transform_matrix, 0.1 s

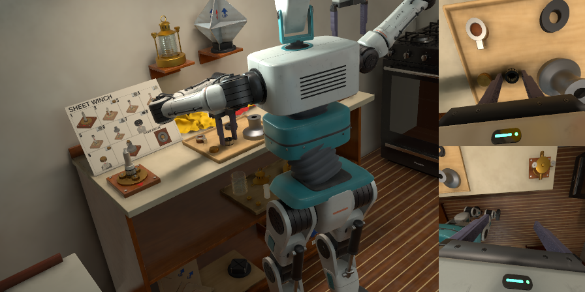R 311 -402 1218, 0 0 -100, 0 -100 0, 128. L 411 143 879, 0 0 -100, 24 -97 0, 54. Base. Camera -1112 752 1648, 84 -31 -44, -40 -90 -13
right matrix: 1.000 -0.001 0.002 0.311 -0.001 -1.000 0.000 -0.402 0.002 0.000 -1.000 1.218; gripper: 0.128
left matrix: 0.970 0.242 0.003 0.411 0.242 -0.970 -0.003 0.143 0.002 0.003 -1.000 0.879; gripper: 0.054
base: 0.000 0.000 0.000

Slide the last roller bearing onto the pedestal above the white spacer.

left gripper: 0.014
